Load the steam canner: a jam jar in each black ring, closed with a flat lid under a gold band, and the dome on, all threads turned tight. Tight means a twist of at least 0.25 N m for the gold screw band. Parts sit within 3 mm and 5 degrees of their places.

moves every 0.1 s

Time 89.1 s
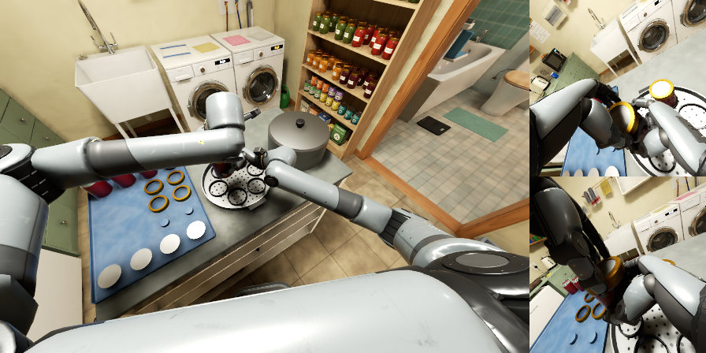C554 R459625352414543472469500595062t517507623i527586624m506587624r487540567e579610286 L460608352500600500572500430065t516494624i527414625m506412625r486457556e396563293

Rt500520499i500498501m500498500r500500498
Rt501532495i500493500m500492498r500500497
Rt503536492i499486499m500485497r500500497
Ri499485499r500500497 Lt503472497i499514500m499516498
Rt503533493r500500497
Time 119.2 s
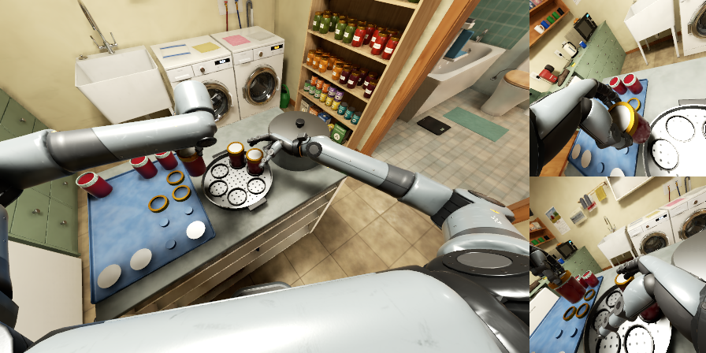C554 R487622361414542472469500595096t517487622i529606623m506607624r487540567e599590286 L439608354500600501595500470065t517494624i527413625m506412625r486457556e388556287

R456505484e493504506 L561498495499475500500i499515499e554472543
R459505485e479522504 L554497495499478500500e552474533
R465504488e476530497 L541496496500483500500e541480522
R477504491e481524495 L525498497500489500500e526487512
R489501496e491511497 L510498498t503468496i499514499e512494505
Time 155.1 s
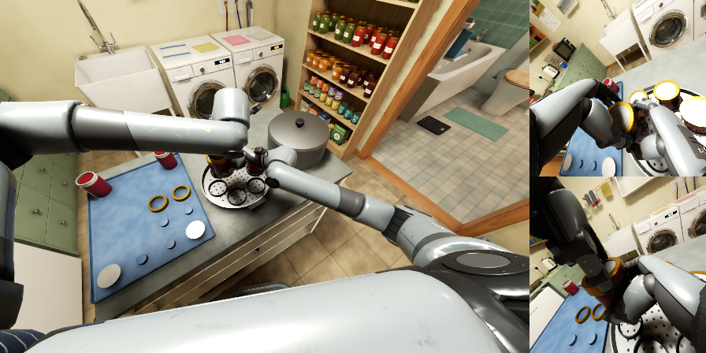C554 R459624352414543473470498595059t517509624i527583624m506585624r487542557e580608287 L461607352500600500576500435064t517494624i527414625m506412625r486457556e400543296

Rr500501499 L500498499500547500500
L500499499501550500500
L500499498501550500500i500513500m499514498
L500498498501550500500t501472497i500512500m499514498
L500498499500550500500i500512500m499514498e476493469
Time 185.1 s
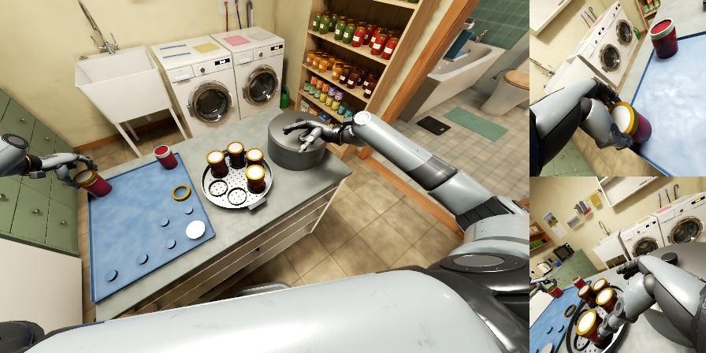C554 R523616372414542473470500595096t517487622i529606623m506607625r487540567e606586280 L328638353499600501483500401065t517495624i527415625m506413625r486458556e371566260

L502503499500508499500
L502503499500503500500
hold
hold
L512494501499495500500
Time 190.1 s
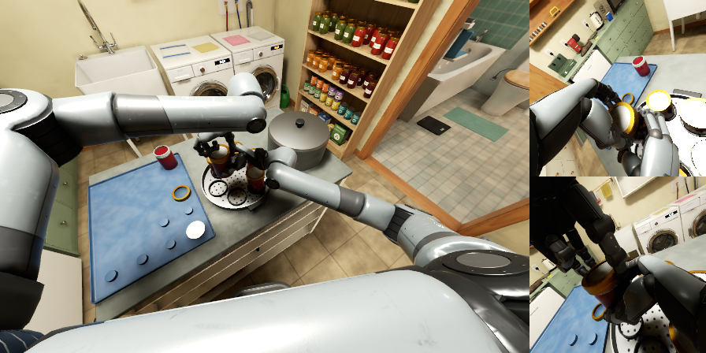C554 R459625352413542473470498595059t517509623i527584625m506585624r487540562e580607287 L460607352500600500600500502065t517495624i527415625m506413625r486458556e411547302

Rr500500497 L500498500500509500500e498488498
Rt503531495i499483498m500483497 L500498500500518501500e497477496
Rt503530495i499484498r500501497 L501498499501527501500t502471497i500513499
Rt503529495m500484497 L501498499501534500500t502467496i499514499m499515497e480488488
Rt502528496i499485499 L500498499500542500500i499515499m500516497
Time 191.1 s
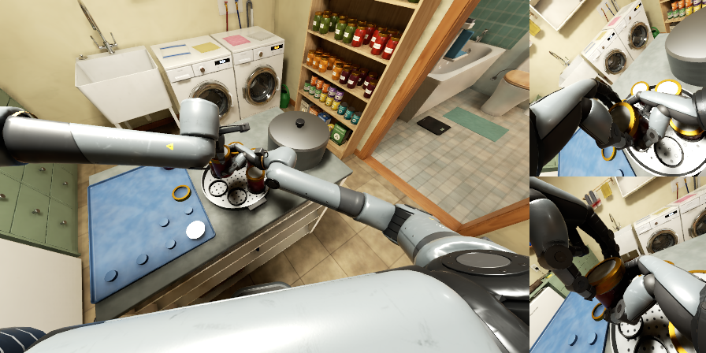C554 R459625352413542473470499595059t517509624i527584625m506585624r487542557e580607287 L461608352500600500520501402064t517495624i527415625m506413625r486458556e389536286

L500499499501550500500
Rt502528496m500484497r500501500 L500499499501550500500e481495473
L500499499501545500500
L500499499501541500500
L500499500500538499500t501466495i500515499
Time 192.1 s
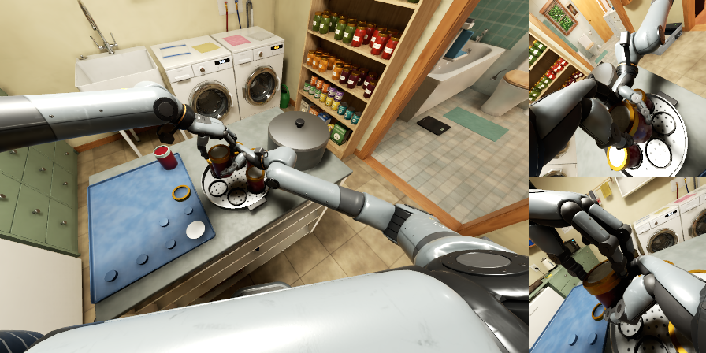C554 R459625352413542473470499595059t518509623i527584625m506585624r486543557e580607287 L461608351500600502404501472064t517494624i527414625m506413625r486458556e382537278

L499500500500545500500
L500499500499548500500t501468496i500515499
L501499500499550500500
L501499499499550500500e534514533
Rt502528496 L500499499500547500500
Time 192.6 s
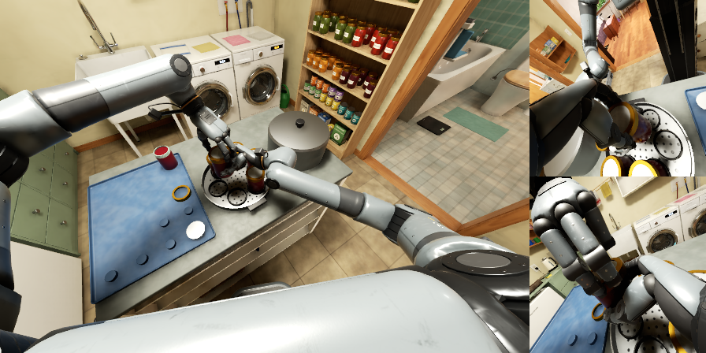C554 R459625352413542473470499595059t518509623i527584625m506585624r486543557e580608287 L460608351502600502419501558064t517494624i527414625m506413625r486458556e393549292

L500499499500542501500e534501525
R500499499 L500499499500536501500
Rt502527496i499486498m500485497 L501499499500530501500e525498515
L501499499499522501500
L500499499499515501500t499469496i500515499
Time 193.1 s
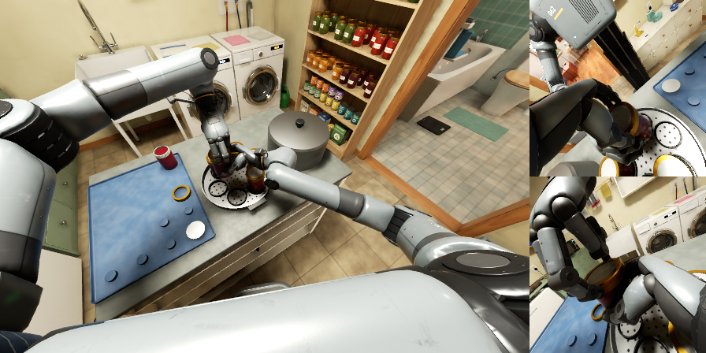C554 R459625352413542474470498596059t518508624i527583624m506584624r486543557e580608287 L460608351502600500461501592064t520494624i527414625m506413625r486458556e407549301

L500499499500509500500
Lt496468495i500515498
Rt500528496i499488500m500487499 Li500515498
Li500515499
Rt499523497i499490499m500489499 Lt496470496i500514499m500515497
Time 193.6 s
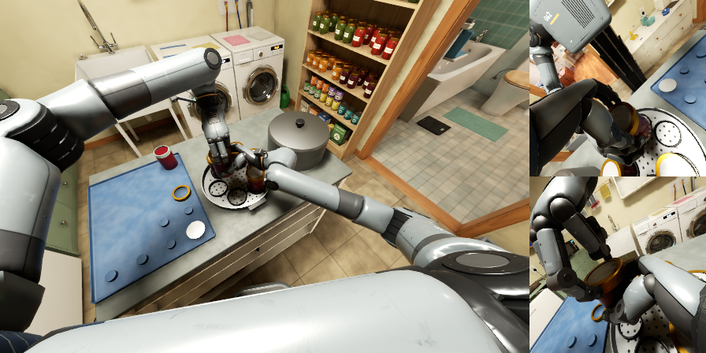C554 R459625352413542475471498596058t518508624i527582625m506584624r486543557e580609286 L460608351502600500464501593064t519494624i527414625m506413625r486458556e409550301

R501499499t500510500i500496500m500495500 Lt496471496i500513499m500514497
Rt500499500i500500499m500499500 Lt496472497i500513500m500514498
R501499500i500501500m500501500 Li500513500
R503499500t500499500i500502500m500502500 Lt498473497i500513500
R514497503t500499500i500503500m500502500 Lt501472497i500513499m500516497
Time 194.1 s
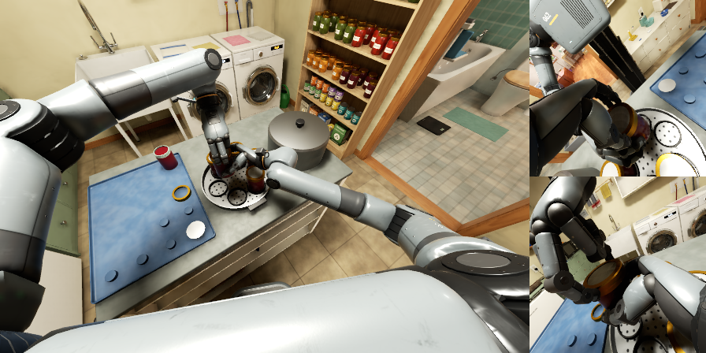C554 R461624352413542473470498595064t518505624i527585624m506587624r486543557e581607287 L460608351502600500465501594065t513494624i527415625m506412625r486458556e409550301

R528495508t500496500i500505500m500504500 L500499499t504468496i500515499m500518497
R542494513t500491500i501511500m500510500r500498504 L495508499500497501500i500515499
R551494516t499487499i501513500m500514500r500499505 L489521499500492501500
R554494518499500499500t499486498i501515499m500516500r500499505e535450506 L484532499500488501500
R554493519i501511499r500499505e526470494 L480538498500485501500
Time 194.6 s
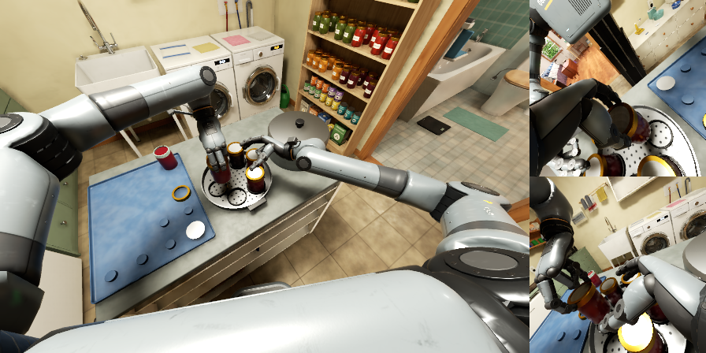C554 R486622360413543474471499596096t517490622i529603624m506604624r487542562e598588290 L455620351501600500453500588064t514494624i527415625m506412625r486458556e405554300

R553492517r500499504 L480536498500486501500t505468496i500515499
R555492516r500499504 L485527498500490500500e491509494
R557492517 L491515499501494500500
R557492517499499500500 L498505499501497500500
R549494515 L501499499500499500500
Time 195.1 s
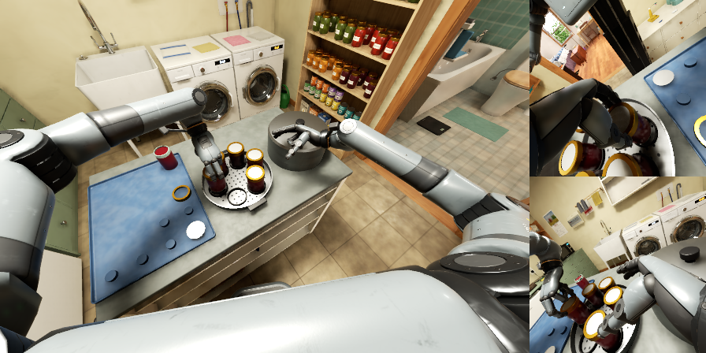C554 R516617369414543473470499595096t517487622i529607623m506607624r487540567e605586281 L449631351500600500441500581064t516494624i527415625m506413625r486458556e401559297

R535495511
R520498507
R508499503
hold
hold
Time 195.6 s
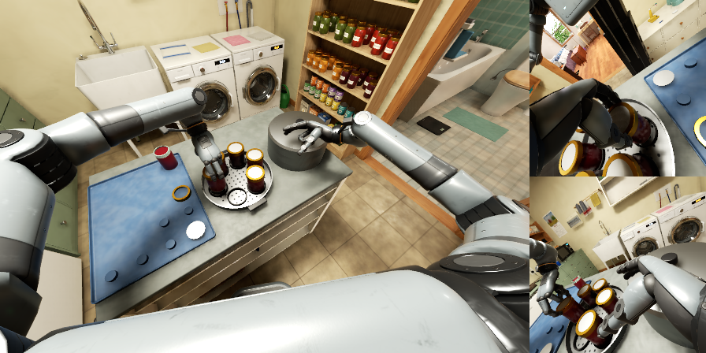C554 R523616372414543473470500595096t517487622i529607623m506607624r487540567e606586280 L449630351500600500441500581064t516494624i527415625m506413625r486458556e401559297

hold
Lt504468496i500514499m499517497
hold
hold
hold
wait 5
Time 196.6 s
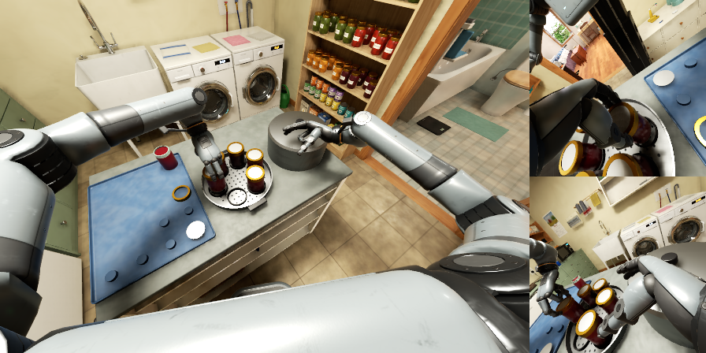C554 R523616372414543473470500595096t517487622i529607623m506607624r487540567e606586280 L449630351500600500441500581065t517494624i527415625m506413625r486458556e401559297

L499500500
L498508499500500499500
L497517498501500499500
L497517498501500499500
L499511499
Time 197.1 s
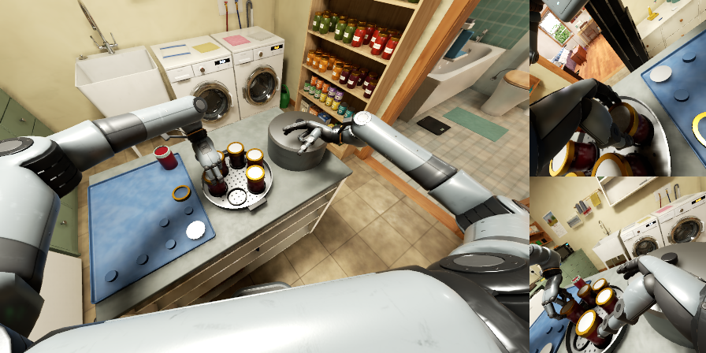C554 R523616372414543473470500595096t517487622i529607623m506607624r487540567e606586279 L448637350502600500441501581064t517494624i527415625m506413625r486458556e401562296

L500505499
hold
R501500500
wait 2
Lt503468496i500514499m499516497
hold
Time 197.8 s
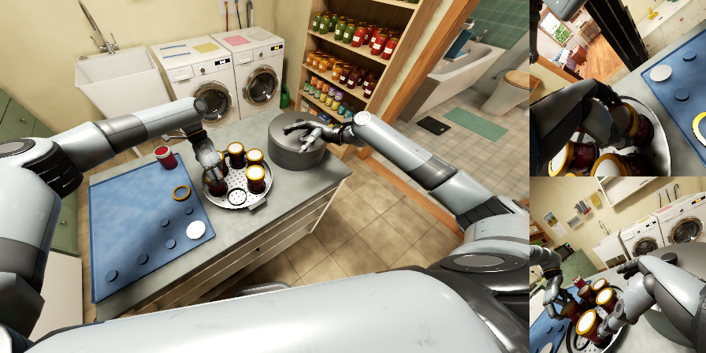C554 R523616372414543473470500595096t517487622i529607623m506607624r487540567e606586280 L448637351502600501441500581065t517495624i527415625m506413625r486458556e401562297

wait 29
Li500514499m499515498
Li500514499m499515498
Li500514499m499515498
Li500514499m499516497
L500503500t501481499i500508500m499510499
L500502500t500497500i500501500m500502500
Lt500501500i500499500m500499500
Lt500501500i500499500m500498500
L500501500t500501500i500498500m500498500
L500499500t500502500i500498500m500498500
L500492499500496500500t500506500i501492500m500494500r500501503
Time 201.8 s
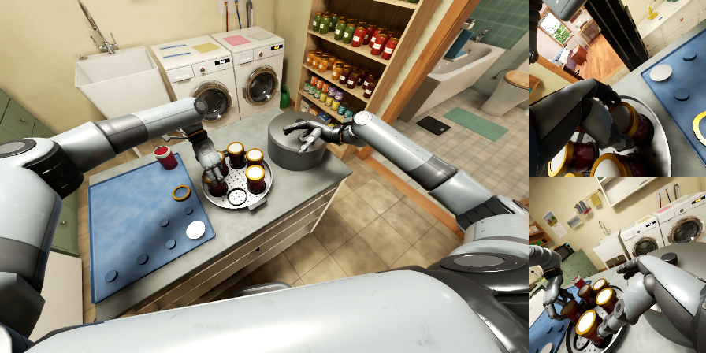C554 R523616372414543473470500595096t517487622i529607623m506607624r487540567e606586280 L448637350502600501441500581071t517498624i527412625m506410625r486458556e401563297

L499479498500484500500t500505500i501493500r500502506e483487491
Re501498501 L498473494500472500500t500502500r500502506e470480480
L495477486500462500500i500499500r500501506e460478468
L493487478500456500500r500500504e455480457
L491502471500454499500r500500503e458482450
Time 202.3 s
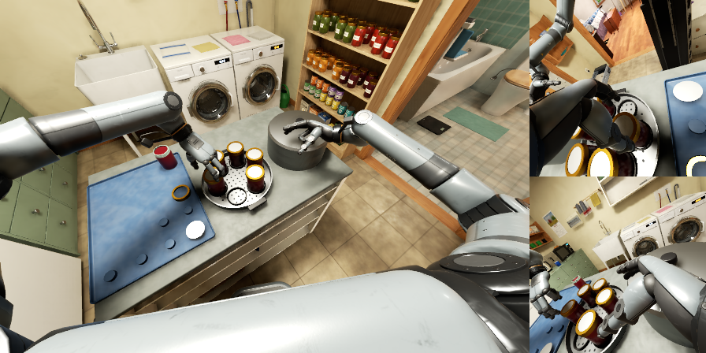C554 R523616372414542473470500595096t517487622i529607623m506607624r487540567e606585280 L446627345500600501408499538081t517502624i528405625m506405625r487460565e385553284

L490513468500454499500r500500502
L490519466500454499500
L491519468500457499500
L494516473500466499500
L496513479501474499500
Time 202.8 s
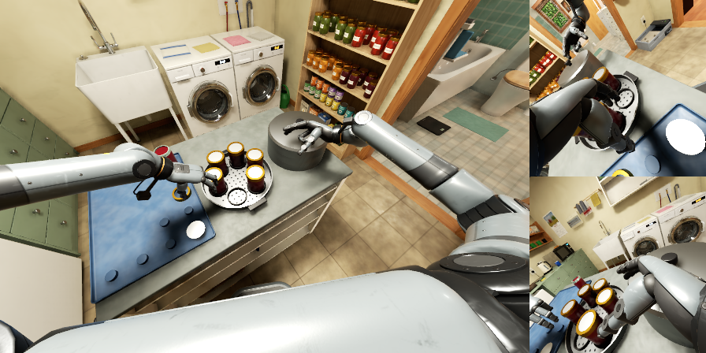C554 R523616372414543473470500595096t517487622i529607623m506607624r487540567e606586280 L441635329500600500408500461081t517502624i528405625m506405625r487460567e371545260

L496512482501477499500
L496512482500477499500e492515472
L496513481500475500500
L495515481500474500500
L495515481501473500500
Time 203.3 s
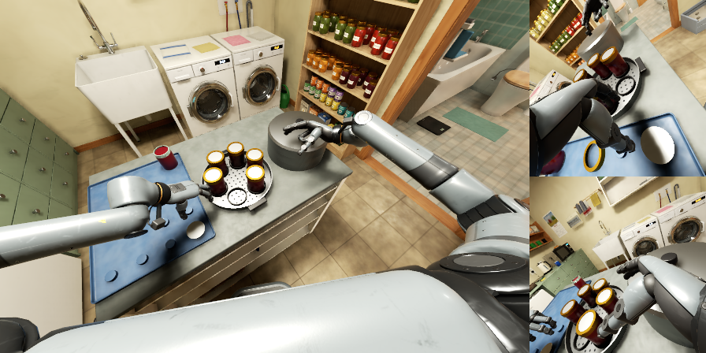C554 R523616372414543473470500595096t517487622i529607623m506607624r487540567e606586280 L439642320500600500434500425081t517502624i528405625m506405625r487460567e367552245

L494519478500468500500
L493522474500462500500
L494520477501465500500
L496514483502473500500
L497508491501485500500
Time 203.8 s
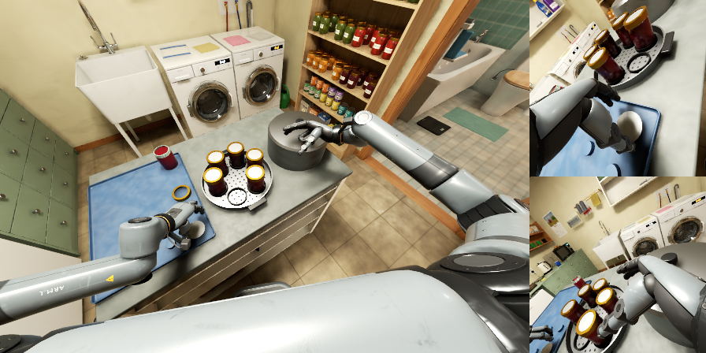C554 R523616372414543473470500595096t517487622i529607623m506607624r487540567e606586280 L435652308500600501488501401081t517502624i528405625m506405625r487460567e366565235

L499504497500494500500
hold
hold
hold
hold
hold
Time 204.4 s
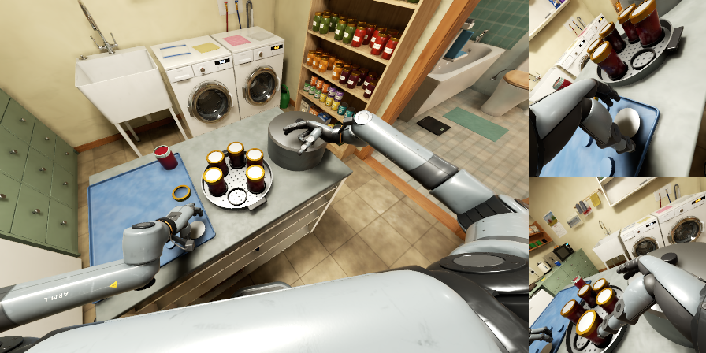C554 R523616372414543473470500595096t517487622i529607623m506607624r487540567e606586280 L435653307500600501493501400081t517502624i528405625m506405625r487460567e366566235

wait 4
L499501500
L499509500
L499516500
L500516500500500499500
L500512500
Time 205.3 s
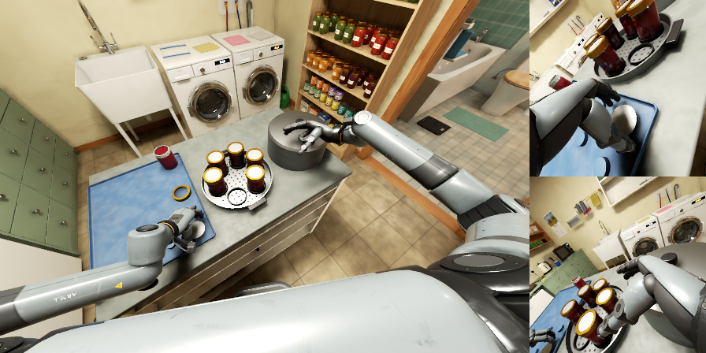C554 R523616372414543473470500595096t517487622i529607623m506607624r487540567e606586280 L435658308501600501493501400081t517502624i528405625m506405625r487460567e367570235

L500510499
L500509499
hold
L500502500
hold
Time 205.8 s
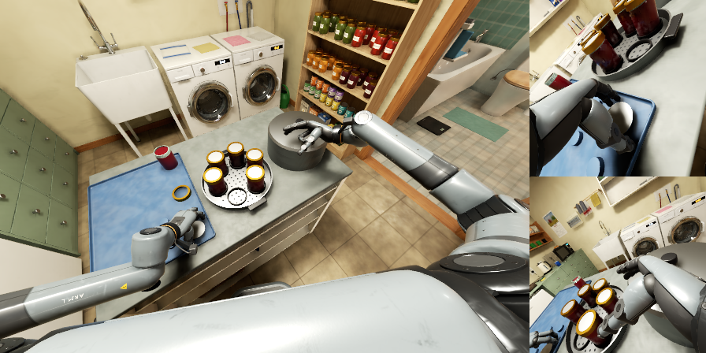C554 R523616372414543473470500595096t517487622i529607623m506607624r487540567e606586280 L435661308501600501493502400081t517502624i528405625m506405624r487460567e367572235

hold
L500498500
L500495500
L500495500
L500497500
hold
